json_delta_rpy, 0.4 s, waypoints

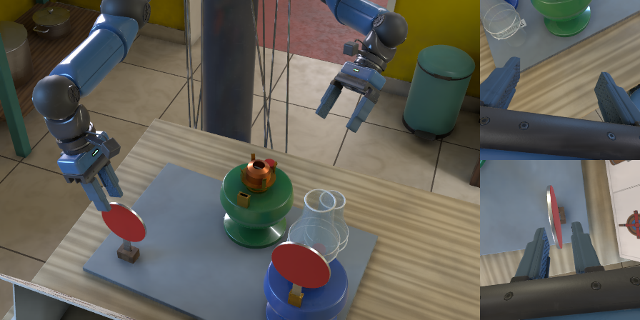R 637 -449 183, 22 26 -94, 76 -65 0, 30. L 524 64 185, 40 -63 -66, -91 -27 -30, 94. Base. Camera 1480 -463 1040, -70 22 -68, 28 96 3

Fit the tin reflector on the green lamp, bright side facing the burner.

{"right": {"position": {"x": 6.7, "y": 18.7, "z": -53.0}, "rotation": {"roll": 0.0, "pitch": 0.0, "yaw": -0.1}}, "left": {"position": {"x": -0.1, "y": 0.4, "z": 0.0}}}
